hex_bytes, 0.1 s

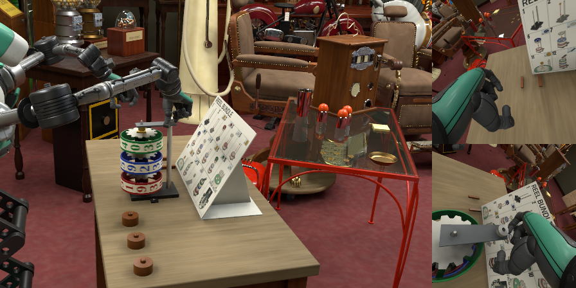R -108 501 1477, -1 100 0, 32 0 95, 23, tips 16 21 106, 16 75 108, 7 43 74, -10 40 66, -22 39 59. L -293 525 1709, 12 99 -13, -75 0 -66, 18, tips 17 -23 107, 17 -70 108, 6 -43 74, -10 -41 66, -21 -39 59. Base. Camera 736, 2 35 94, 100 -5 0

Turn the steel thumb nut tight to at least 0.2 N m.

8027B17FF800800800C5E8008008007FA7F27F9800800800800800800800800800800800800800800800CD4800800800800800800800800800800800800800800800800800800
